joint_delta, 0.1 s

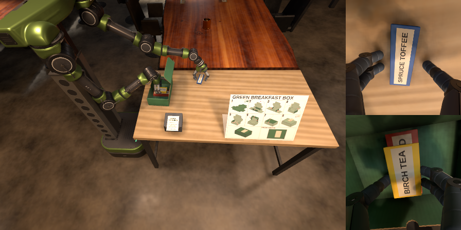R joints -28 6 107 30 -85 127, 468 39 853, 9 0 -100, -10 -99 -1, 47, tips 0 -29 145, 12 34 147, -12 36 146. L joints -1 50 31 14 -42 159, 793 187 817, 0 0 -100, 96 -27 0, 67, tips 0 42 145, 12 -42 147, -12 -41 146. Torso joints 605. Base. Camera 696 -865 1817, -9 56 -82, 100 6 -7

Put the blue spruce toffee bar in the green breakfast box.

R500493479502525486485t500510498i500486498m500495500 L500511469506519491499t500500500i500501500m500500500 B500500500
